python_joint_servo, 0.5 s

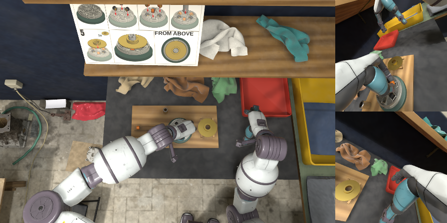R joints 46 -18 -17 123 -24 -110 3, 639 11 169, 0 0 -100, 100 0 0, 119, tips 21 -14 152, 30 130 154, 6 130 155. L joints 79 78 -70 126 71 -44 4, 568 276 81, 0 0 -100, -71 70 0, 0, tips 21 -44 153, 24 -73 155, 9 -56 79. Torso joints 450. Base. Camera 369 321 1209, 25 5 -97, 19 -98 0
right.servo_j([0.806, -0.322, -0.296, 2.154, -0.411, -1.918, 0.060])
right.gripper.move(0.119)
right.move_thumb(0.021, -0.014, 0.152)
right.move_index(0.030, 0.130, 0.154)
right.move_middle(0.006, 0.130, 0.155)
left.servo_j([1.382, 1.360, -1.226, 2.197, 1.247, -0.766, 0.078])
left.gripper.move(0.000)
left.move_thumb(0.021, -0.044, 0.153)
left.move_index(0.024, -0.073, 0.155)
left.move_middle(0.009, -0.056, 0.079)
torso.move(0.450)
base.move(0.000, 0.000, 0.000)

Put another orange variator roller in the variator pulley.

left.servo_j([1.375, 1.363, -1.228, 2.197, 1.244, -0.757, 0.073])
left.move_thumb(0.022, -0.051, 0.150)
left.move_index(0.025, -0.066, 0.152)
left.move_middle(0.009, -0.056, 0.078)
